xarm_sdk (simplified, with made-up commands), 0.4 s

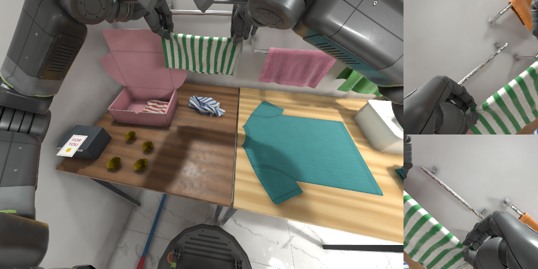R 602 -15 1114, 50 7 -86, 85 11 51, 0, tips 15 41 123, 21 55 125, 4 54 124, -12 52 121, -27 52 109. L 615 181 1116, 50 -13 -86, -83 22 -51, 0, tips 16 -45 123, 21 -59 124, 4 -58 125, -13 -59 121, -28 -58 110. Base. Head 8 42. Camera 160 13 1252, 61 10 -79, 14 -99 -2
right.set_servo_cartesian([602.3, -15.1, 1114.2, 149.5, 0.0, 97.4])
right.set_gripper_position(0)
right.move_thumb(15.2, 41.1, 123.2)
right.move_index(21.3, 54.6, 125.0)
right.move_middle(4.1, 54.1, 124.3)
right.move_ring(-12.1, 51.8, 121.5)
right.move_little(-27.4, 52.4, 109.4)
left.set_servo_cartesian([615.3, 180.7, 1115.6, -149.0, 0.1, -104.7])
left.set_gripper_position(0)
left.move_thumb(15.7, -45.1, 122.6)
left.move_index(20.6, -59.3, 124.4)
left.move_middle(4.2, -58.0, 124.6)
left.move_ring(-12.9, -59.4, 121.3)
left.move_little(-28.1, -57.6, 109.6)
base.move(0.0, 0.0, 0.0)
head.move(8.0, 42.1)

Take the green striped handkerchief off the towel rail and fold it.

right.set_servo_cartesian([569.1, -15.4, 1052.9, 155.1, 0.1, 98.2])
right.set_gripper_position(3)
right.move_thumb(15.4, 45.2, 122.0)
right.move_index(21.0, 51.4, 123.9)
right.move_middle(3.7, 53.8, 124.6)
right.move_ring(-12.1, 52.2, 121.5)
left.set_servo_cartesian([581.7, 180.5, 1053.1, -154.9, 0.5, -105.6])
left.set_gripper_position(4)
left.move_thumb(15.4, -46.9, 122.1)
left.move_index(21.2, -57.7, 124.0)
left.move_middle(4.0, -57.6, 124.5)
left.move_ring(-12.8, -59.3, 121.2)
left.move_little(-28.0, -58.1, 109.6)
base.move(0.1, 0.0, 0.0)
